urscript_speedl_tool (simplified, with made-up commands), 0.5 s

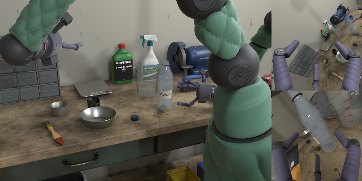R 185 480 1239, -99 0 11, 11 0 99, 102. L -223 174 913, 23 7 97, 92 31 -24, 102. Camera 568, 0 36 93, 100 0 0

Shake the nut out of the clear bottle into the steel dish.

right: speedl(in_tool([-0.001, 0.001, 0.115, 0.00, 0.00, 0.00]), a=5)
right: rq_move(0)
left: speedl(in_tool([0.000, 0.000, 0.000, 0.00, 0.00, 0.00]), a=5)
left: rq_move(0)
